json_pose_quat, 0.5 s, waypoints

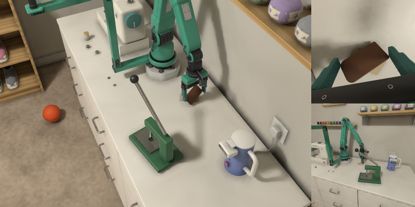R 269 34 53, 7 1 -100, 13 -99 0, 96. Camera 1250 -574 1232, -63 26 -73, 41 91 -3
{"arm": {"position": [0.269, 0.034, 0.053], "rotation": [0.002, -0.997, -0.064, -0.038], "gripper": 0.096}}

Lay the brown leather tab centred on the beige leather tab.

{"arm": {"position": [0.252, 0.032, 0.030], "rotation": [0.001, -0.998, -0.064, 0.008], "gripper": 0.093}}
